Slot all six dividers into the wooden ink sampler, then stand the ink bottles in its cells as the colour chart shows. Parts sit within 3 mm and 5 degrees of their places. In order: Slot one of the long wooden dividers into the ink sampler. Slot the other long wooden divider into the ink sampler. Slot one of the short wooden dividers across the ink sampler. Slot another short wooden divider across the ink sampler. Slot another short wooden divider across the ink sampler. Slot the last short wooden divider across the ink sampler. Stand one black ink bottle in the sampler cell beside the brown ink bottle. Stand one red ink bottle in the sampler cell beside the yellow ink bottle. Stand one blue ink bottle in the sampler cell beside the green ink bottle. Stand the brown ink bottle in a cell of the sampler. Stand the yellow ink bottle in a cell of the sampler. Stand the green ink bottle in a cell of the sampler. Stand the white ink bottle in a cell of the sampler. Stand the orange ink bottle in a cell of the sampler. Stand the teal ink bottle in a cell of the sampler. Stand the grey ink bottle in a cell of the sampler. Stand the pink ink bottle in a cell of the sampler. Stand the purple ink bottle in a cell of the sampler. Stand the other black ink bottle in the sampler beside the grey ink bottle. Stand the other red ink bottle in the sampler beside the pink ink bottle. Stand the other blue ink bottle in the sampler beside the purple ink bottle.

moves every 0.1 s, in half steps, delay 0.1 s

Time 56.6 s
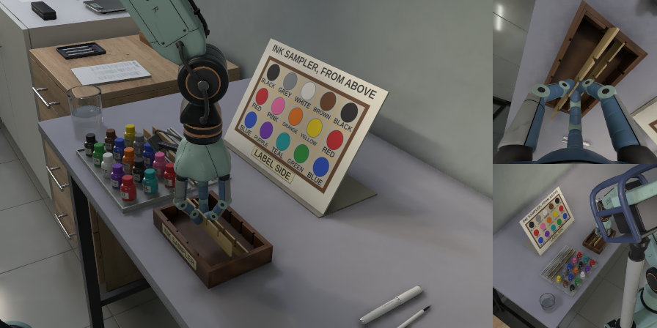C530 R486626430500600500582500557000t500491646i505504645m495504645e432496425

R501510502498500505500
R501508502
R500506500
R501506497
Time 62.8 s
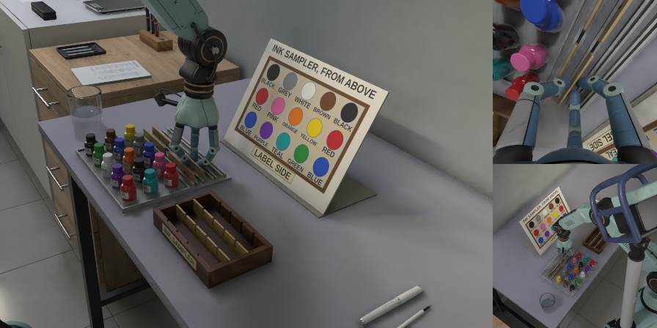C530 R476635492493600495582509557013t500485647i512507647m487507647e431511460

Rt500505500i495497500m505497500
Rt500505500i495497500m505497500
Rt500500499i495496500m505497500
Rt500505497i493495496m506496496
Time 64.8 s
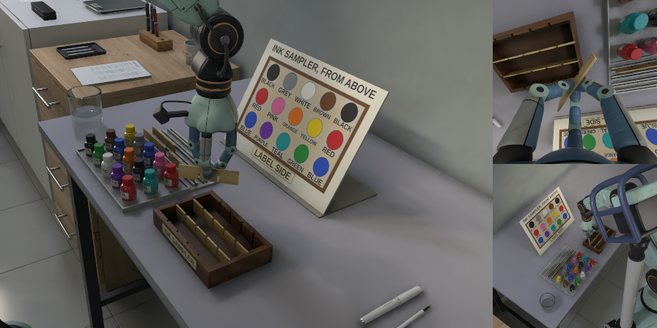C530 R487619452496600496509504600000t500491646i505504646m495504645e430495438

R524500416504440499500
R525500412504442499500
R526502409503444497500
R523516419503450497500
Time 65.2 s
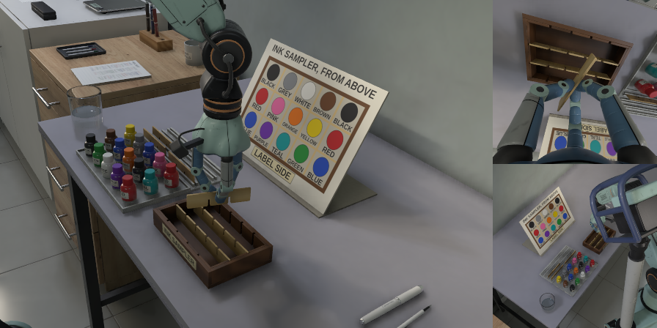C530 R493619433499600499465501594000t500491646i505504646m495504645e432495428

R519532435502462499500
R510536464500478500500
R505530485499490498500
R501516497
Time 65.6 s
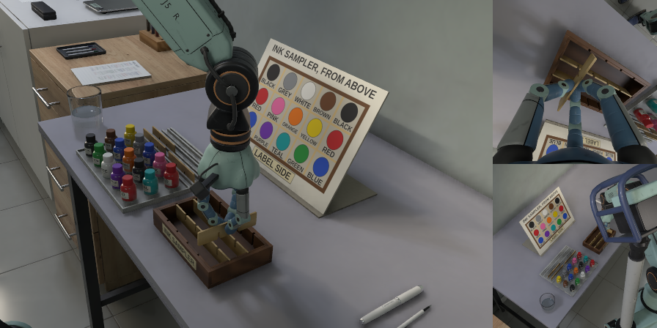C530 R497625422500600500443500582000t500491646i505504646m495504645e436500421

hold
R498502501
hold
hold
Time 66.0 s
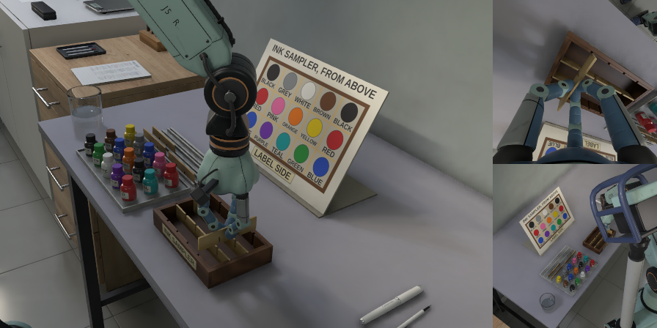C530 R497626422500600500443500582000t500491646i505504646m495504645e436501420

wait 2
R500504500496500506500
R498506501492500507500
R501508502493500505500
R500508500
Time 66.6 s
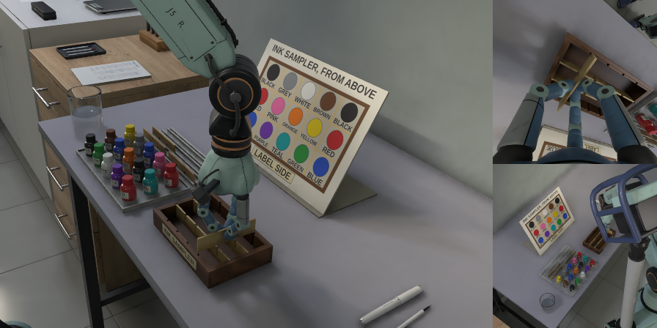C530 R496627422497600497443501582000t500491646i505504646m495504645e437503421

R500508500
R503506501
R503506503
R501506502
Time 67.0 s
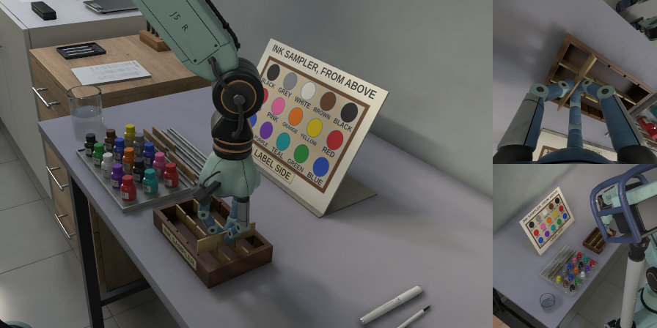C530 R496629422496600496443502582000t500491646i505504646m495504645e438504422

R500504500501500497500i475484478
R499504498503500497500
R497504497505500496500
R497506499
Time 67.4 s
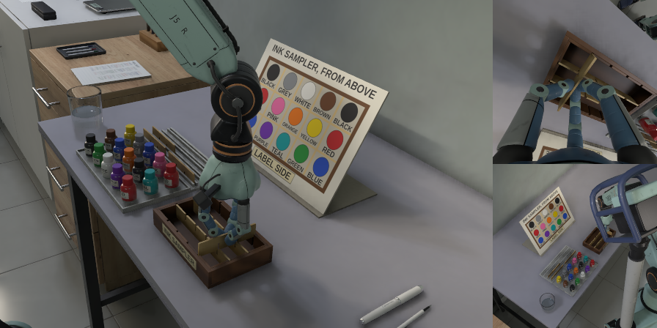C530 R497630422498600497443501582000t500491646i505504646m495504645e438505422

R498504501501500497500
R500502500
hold
hold
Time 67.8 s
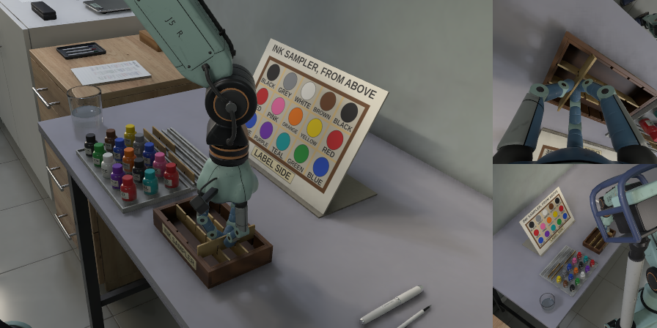C530 R496631422500600498443501582000t500491646i505504646m495504645e438504421

R500506500
R500512500
R500512500
R500508500
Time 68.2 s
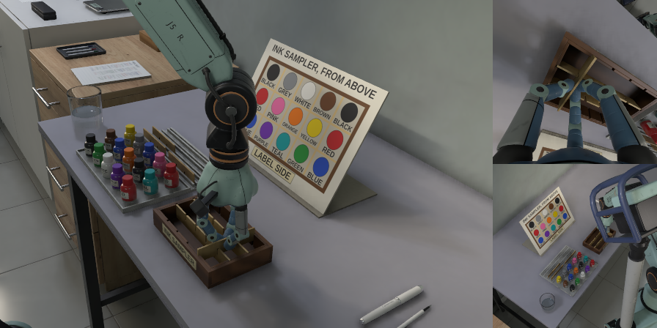C530 R496632422500600498443501582000t500491646i505504646m495504645e439505421

hold
hold
Rt500517490i480488484m519488485
R500498500t500506498i493496496m507496496
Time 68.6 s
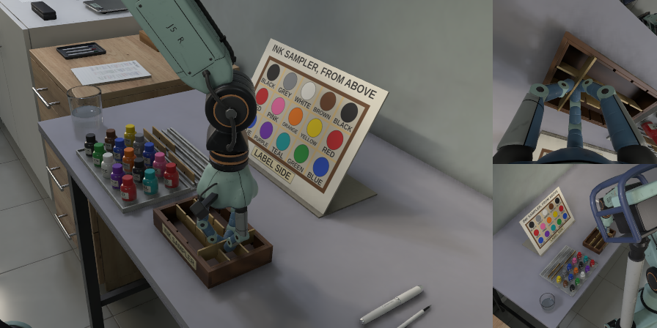C530 R496633422500600498443501582000t500491646i505504646m495504645e439506421

R500490500t500499500i501500500m499500500
R500484500t500497500i503501500m498501500
R500474500t500495499i504502499m496502499
R499466503t500494499i507503500m494503500
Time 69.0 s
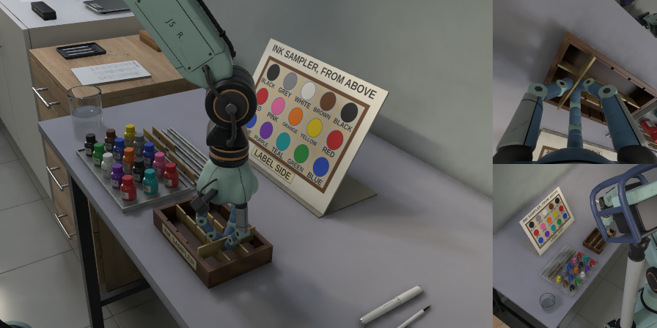C530 R496631422500600498443501582004t500487646i507505646m493505646e438504421

R495456510500502500500t500494500m494503501
R490452525500506500500t500498501i505502501m495502501
R480464554500516500500m497501501
R470478579499528503500
